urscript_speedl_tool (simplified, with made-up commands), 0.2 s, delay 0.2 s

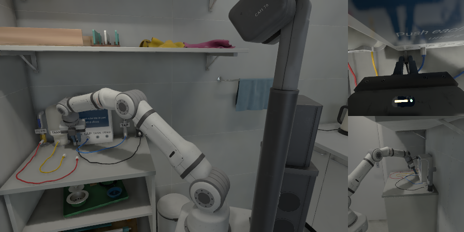R -505 437 994, -11 91 41, 97 0 25, 14. Base. Camera 488, 0 29 96, 100 -1 0

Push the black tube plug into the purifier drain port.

speedl(in_tool([0.031, 0.001, 0.015, -0.01, 0.03, 0.00]), a=5)
rq_move(255)
set_base([0.000, 0.000, 0.00])
